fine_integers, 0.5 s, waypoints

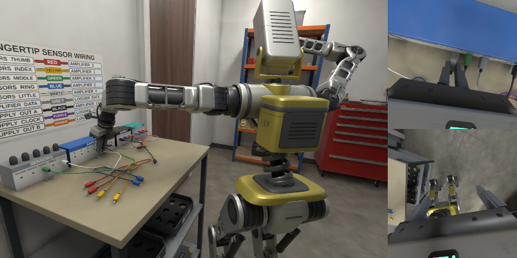R 290 -180 352, 0 0 -100, 0 -100 0, 110. L 290 667 51, 19 29 -94, 84 -55 0, 12. Base. Camera -596 425 388, 94 -20 -27, -20 -98 4
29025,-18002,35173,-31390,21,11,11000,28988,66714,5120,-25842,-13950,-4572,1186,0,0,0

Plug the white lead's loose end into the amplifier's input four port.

29021,-18002,35174,-31391,20,10,11000,29598,67729,5123,-25792,-13919,-4678,0,5,7,0
